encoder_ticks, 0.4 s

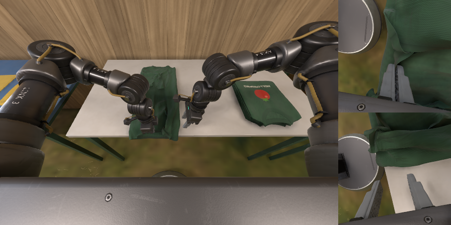R joints 99 22 -103 127 -63 -3 104, 403 -78 102, 0 24 -97, 100 0 0, 43. L joints 92 16 -109 123 -68 -10 105, 390 88 33, 0 -10 -99, 100 0 0, 2. Torso joints 696. Base. Head 0 55. Camera 122 0 581, 57 0 -82, 0 -100 0
3176,2297,872,3488,1326,2019,3226,43,3096,2227,813,3450,1275,1936,3242,2,696,0,0,2048,2048,2675

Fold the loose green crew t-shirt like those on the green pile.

3176,2297,872,3488,1326,2019,3226,43,3090,2217,811,3491,1267,1914,3290,0,696,0,0,2048,2048,2675
